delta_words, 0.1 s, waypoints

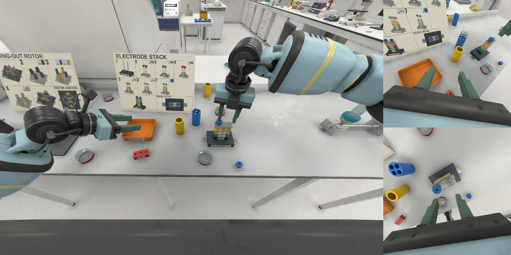R 130 327 335, 0 100 0, 96 0 -28, 41. L -218 342 324, 58 57 57, 70 0 -71, 56. Base. Head 0 49. Camera 501, 0 75 66, 100 0 0

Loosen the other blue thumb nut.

R left 5 away 8 cw 15 L right 0 cw 1 B500500500 E499499
